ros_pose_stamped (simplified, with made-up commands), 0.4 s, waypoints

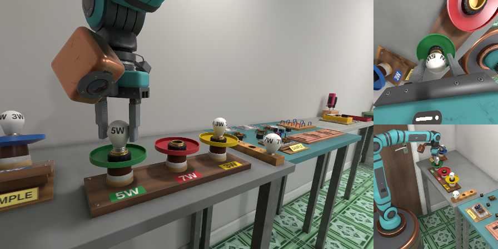R 603 171 875, 0 -1 -100, -64 -77 0, 54. Camera 226 237 978, 84 -50 -21, -50 -87 5
pose: {position: {x: 0.6027, y: 0.1707, z: 0.8755}, orientation: {x: 0.941, y: -0.338, z: 0.003, w: 0.002}}
gripper: {position: 0.0538}

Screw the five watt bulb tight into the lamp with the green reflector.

pose: {position: {x: 0.6033, y: 0.1699, z: 0.8753}, orientation: {x: 0.999, y: 0.046, z: 0.001, w: 0.000}}
